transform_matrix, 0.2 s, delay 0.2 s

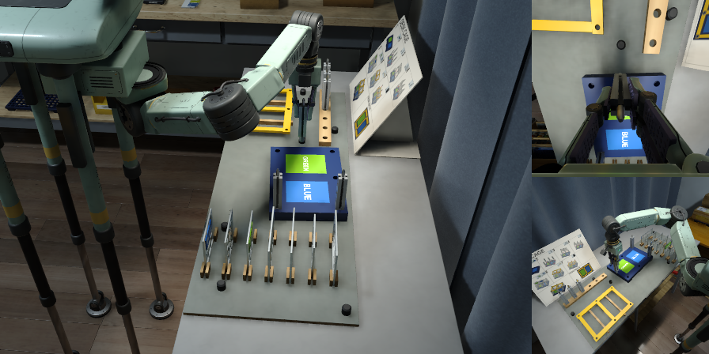R 633 116 976, 1 0 -100, 100 3 1, 21. Base. Camera 636 -1171 1767, -6 78 -62, 100 8 0
matrix: -0.030 1.000 0.009 0.633 1.000 0.030 0.005 0.116 0.005 0.010 -1.000 0.976; gripper: 0.021
base: 0.000 0.000 0.000

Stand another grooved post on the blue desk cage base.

matrix: -0.054 0.999 -0.008 0.596 0.999 0.054 0.002 0.023 0.003 -0.008 -1.000 0.978; gripper: 0.012
